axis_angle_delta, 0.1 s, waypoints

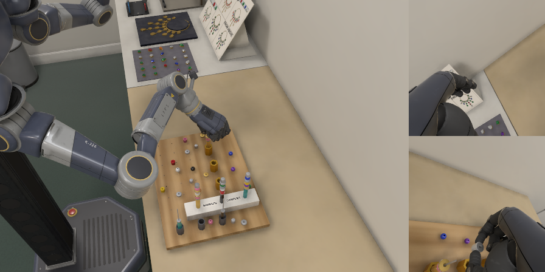R 583 -99 146, 5 1 -100, 86 -50 3, 3, tips 18 33 106, 18 58 108, 7 44 68, -9 40 60, -21 40 55. L 505 339 417, 0 0 -100, -100 0 0, 96, tips 15 12 123, 21 -106 124, 4 -106 125, -13 -107 122, -28 -104 102. Base. Camera 390 -814 974, 15 65 -74, 97 -23 -1

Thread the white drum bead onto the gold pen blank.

right position: -1.2 3.7 2.7; rotation: 0.06 1.00 0.05 0.2; gripper: 0.1; thumb: 0.0 0.2 -0.1; index: 0.1 -0.3 -0.2; middle: 0.0 0.1 -0.3; ring: -0.1 0.2 -0.2; little: 0.0 0.1 -0.2
left position: 0.0 0.0 0.0; rotation: 0.41 -0.91 0.00 0.1
base: 0.0 0.0 0.0
